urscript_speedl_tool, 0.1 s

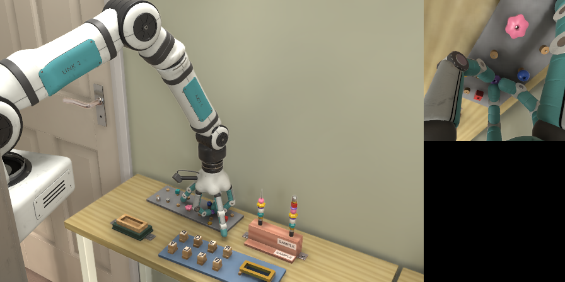R 2 816 1182, 0 100 1, 82 -1 58, 11, tips 0 -13 132, 103 -33 137, 8 11 132, -8 10 132, -100 -33 139. Base. Camera 832, 0 44 90, 100 0 0

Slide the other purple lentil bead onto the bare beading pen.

speedl(in_tool([-0.027, 0.004, -0.178, 0.00, 0.00, 0.00]), a=5)
rq_move(244)
set_thumb([0.000, 0.000, 0.000])
set_index([-0.017, 0.009, 0.019])
set_middle([0.000, 0.000, 0.000])
set_ring([0.000, 0.000, 0.000])
set_little([0.026, 0.008, 0.019])
set_base([0.000, 0.000, 0.00])
